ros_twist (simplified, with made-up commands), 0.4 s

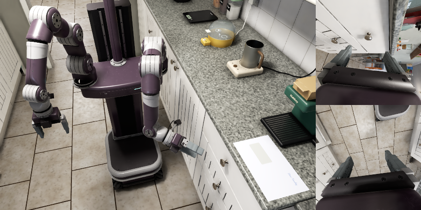R 347 -333 170, -1 -1 -100, 0 100 -1, 94. L 558 248 97, 56 76 -31, 47 1 88, 94. Camera 1073 -44 942, -70 17 -70, 24 97 -1

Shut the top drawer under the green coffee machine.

right_twist: {linear: {x: 0.000, y: 0.000, z: 0.000}, angular: {x: 0.00, y: 0.00, z: 0.00}}
right_gripper: {position: 0.094}
left_twist: {linear: {x: -0.003, y: -0.006, z: 0.000}, angular: {x: 0.00, y: 0.00, z: 0.00}}
left_gripper: {position: 0.094}
